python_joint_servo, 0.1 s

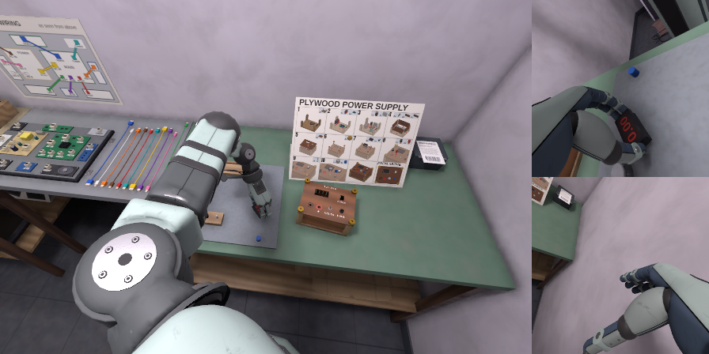R joints 166 -1 -85 100 -79 -37 -11, 332 -452 550, 0 0 -100, 100 0 0, 81, tips 13 -10 103, 18 89 104, 3 90 105, -11 90 102. L joints 86 33 -16 56 -64 -43 -98, 408 368 31, -1 0 -100, 22 98 0, 44, tips 13 -11 104, 20 -67 105, 5 -67 105, -8 -34 54. Torso joints 838. Base. Head 43 52. Camera 109 52 764, 45 42 -79, 69 -73 0
right.servo_j([2.890, -0.023, -1.489, 1.746, -1.373, -0.649, -0.189])
right.gripper.move(0.081)
right.move_thumb(0.013, -0.010, 0.103)
right.move_index(0.018, 0.089, 0.104)
right.move_middle(0.003, 0.090, 0.105)
right.move_ring(-0.011, 0.090, 0.102)
left.servo_j([1.493, 0.568, -0.274, 0.975, -1.111, -0.747, -1.706])
left.gripper.move(0.044)
left.move_thumb(0.013, -0.011, 0.104)
left.move_index(0.020, -0.067, 0.105)
left.move_middle(0.005, -0.067, 0.105)
left.move_ring(-0.008, -0.034, 0.054)
torso.move(0.838)
base.move(0.000, 0.000, 0.000)
head.move(0.757, 0.906)

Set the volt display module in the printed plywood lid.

left.servo_j([1.502, 0.564, -0.284, 0.988, -1.112, -0.740, -1.708])
left.gripper.move(0.029)
left.move_thumb(0.014, -0.028, 0.102)
left.move_index(0.019, -0.057, 0.104)
left.move_middle(0.005, -0.057, 0.103)
left.move_ring(-0.008, -0.034, 0.052)
